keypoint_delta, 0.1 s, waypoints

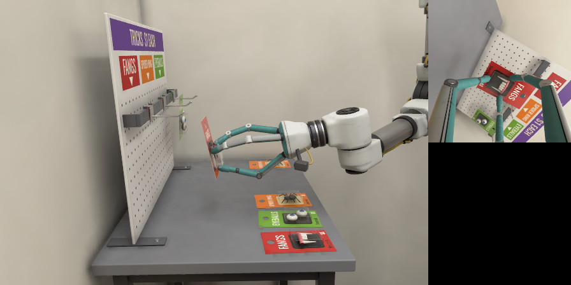R 0 222 751, -98 19 11, -19 -98 1, 53, tips 0 -31 199, 29 17 199, -29 17 200. Base. Camera 1192, -1 25 97, 100 5 0

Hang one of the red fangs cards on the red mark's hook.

R463499476479429489513455486t500506499i490495498m510495498 B500500500
